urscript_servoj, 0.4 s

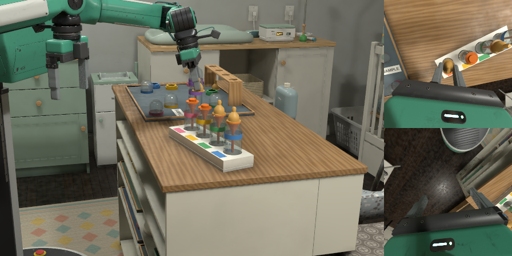R joints 90 64 -80 132 -83 98 -112, 421 -271 1097, 0 0 -100, 0 100 0, 110. L joints 77 47 -79 114 -111 93 78, 573 213 1019, 24 6 -97, 22 -97 -1, 25. Torso joints 690. Base. Camera 1116 -1316 1385, -33 90 -30, 94 35 1
servoj([1.5782, 1.1257, -1.3959, 2.2994, -1.4481, 1.7035, -1.9593]) # right
rq_move(0) # right
servoj([1.3479, 0.8178, -1.3701, 1.9909, -1.9445, 1.6236, 1.3560]) # left
rq_move(197) # left
set_torso([0.690])
set_base([0.000, 0.000, 0.0000])

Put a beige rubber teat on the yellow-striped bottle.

servoj([1.5786, 1.1261, -1.3954, 2.3013, -1.4471, 1.7031, -1.9578]) # right
servoj([1.3465, 0.6476, -1.3863, 1.8920, -1.9800, 1.6282, 1.3690]) # left
rq_move(201) # left
set_base([0.000, 0.000, -0.0003])
